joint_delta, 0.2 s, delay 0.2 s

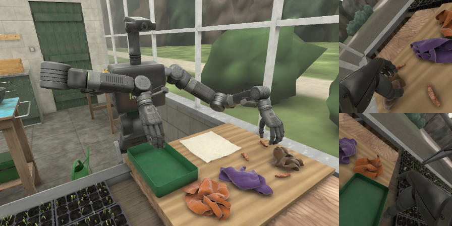R joints 114 30 -107 123 -115 78 -83, 432 -63 995, 0 0 -100, 100 0 0, 96, tips 15 -12 123, 21 106 124, 4 106 125, -13 107 122, -28 104 102. L joints 35 47 -3 85 53 -80 -10, 536 452 905, -1 0 -100, -99 17 1, 50, tips 15 -14 124, 21 -78 126, 4 -80 125, -12 -81 122, -27 -84 109. Torso joints 282. Base. Camera 1112 -305 1379, -85 38 -36, 42 90 -4

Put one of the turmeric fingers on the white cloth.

R500500500501500500500500 L633415422262487585345488t500494500i500504500m500503500r500503500l500504500
